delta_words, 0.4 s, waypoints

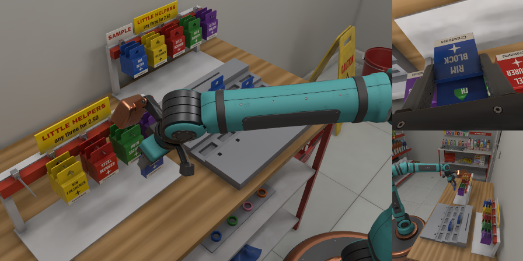R -89 684 649, -34 88 34, -69 1 -72, 57. Camera 854, 1 68 74, 100 -2 0

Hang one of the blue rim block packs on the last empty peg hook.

R left 119 up 14 near 106 tipnear 1 close 2
